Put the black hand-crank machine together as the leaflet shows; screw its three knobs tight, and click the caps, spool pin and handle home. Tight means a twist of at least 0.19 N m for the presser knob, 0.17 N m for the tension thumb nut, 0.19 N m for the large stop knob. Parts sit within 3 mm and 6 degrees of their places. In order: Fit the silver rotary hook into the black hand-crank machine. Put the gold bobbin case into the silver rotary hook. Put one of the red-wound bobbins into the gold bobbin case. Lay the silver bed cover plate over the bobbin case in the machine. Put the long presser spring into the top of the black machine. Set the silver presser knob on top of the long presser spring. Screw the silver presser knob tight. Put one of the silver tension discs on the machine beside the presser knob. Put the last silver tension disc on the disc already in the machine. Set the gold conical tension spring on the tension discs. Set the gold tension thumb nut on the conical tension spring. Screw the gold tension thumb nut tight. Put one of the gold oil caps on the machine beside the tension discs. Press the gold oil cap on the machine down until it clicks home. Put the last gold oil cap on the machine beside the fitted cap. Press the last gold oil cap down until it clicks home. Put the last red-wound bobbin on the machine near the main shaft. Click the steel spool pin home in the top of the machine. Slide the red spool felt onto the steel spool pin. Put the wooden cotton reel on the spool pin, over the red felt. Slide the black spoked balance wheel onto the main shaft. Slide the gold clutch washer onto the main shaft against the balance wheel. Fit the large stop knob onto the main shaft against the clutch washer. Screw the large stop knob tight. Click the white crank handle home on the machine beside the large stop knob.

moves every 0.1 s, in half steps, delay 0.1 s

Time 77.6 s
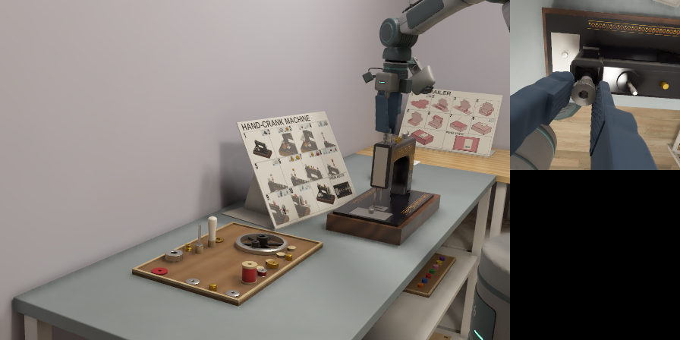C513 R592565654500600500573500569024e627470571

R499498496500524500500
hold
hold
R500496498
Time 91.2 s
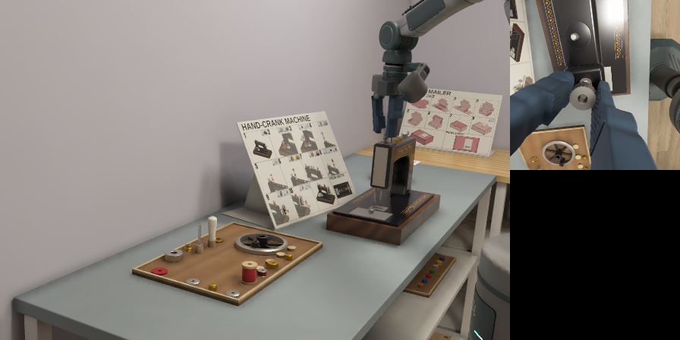C513 R591567650501600500540500408024e627469568

R486496498500618500500
R488496500502618500500
R488496502502616502500
R489496504502616502500
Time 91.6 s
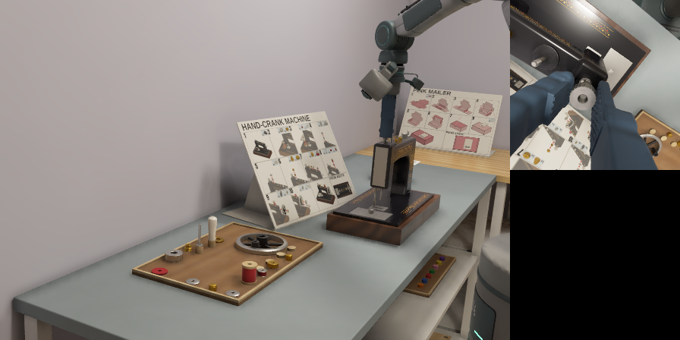C513 R589567649501600500457501410024e626469569

R491496507500618500500
R492496509500618500500
R496496510502618500500
R498496510502618500500
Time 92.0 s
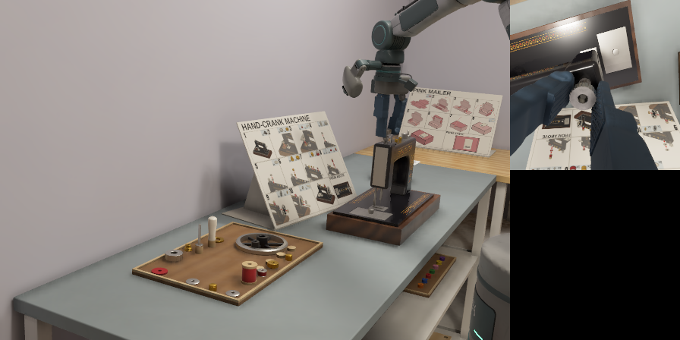C513 R587567651501600499404500472024e625471571

R500496510502618500500
R504496511502618500500
R507496509502616498500
R509496508502618498500
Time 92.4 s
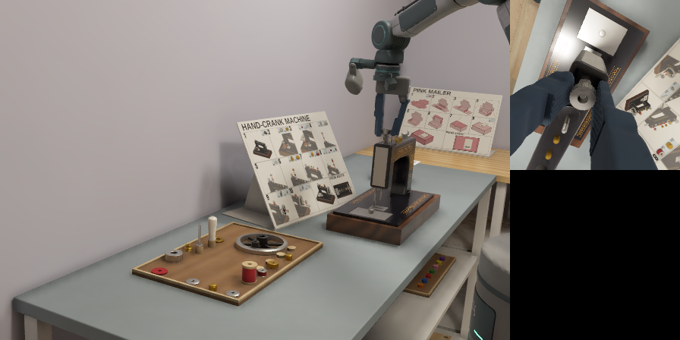C513 R587567654500600500416500554024e625471572

R509496506500618498500
R512496504500618500500
R512496500500618500500
R512496498500618498500
